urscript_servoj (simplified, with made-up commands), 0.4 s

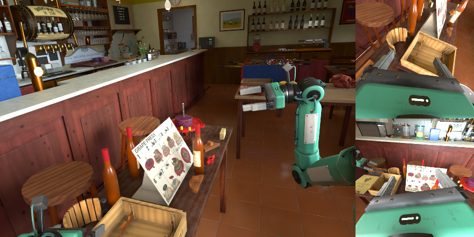R joints 22 45 45 142 -109 90 0, 435 -426 436, 97 21 -15, 23 -95 21, 110. L joints 87 36 -91 76 -53 39 -48, 769 81 206, 32 -79 -53, -93 -37 0, 110. Torso joints 558. Base. Camera 326 372 665, 40 -85 -35, -91 -41 -6
right: servoj([0.3769, 0.7774, 0.7787, 2.4719, -1.9061, 1.5718, 0.0020])
right: rq_move(0)
left: servoj([1.5136, 0.6273, -1.5796, 1.3302, -0.9288, 0.6768, -0.8359])
left: rq_move(0)
set_torso([0.558])
set_base([0.000, 0.000, 0.0000])

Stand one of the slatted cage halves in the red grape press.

right: servoj([0.3739, 0.7738, 0.7706, 2.4643, -1.9138, 1.5659, -0.0052])
left: servoj([1.5093, 0.6175, -1.5776, 1.3139, -0.9254, 0.6825, -0.8424])
set_base([0.015, -0.010, 0.0056])
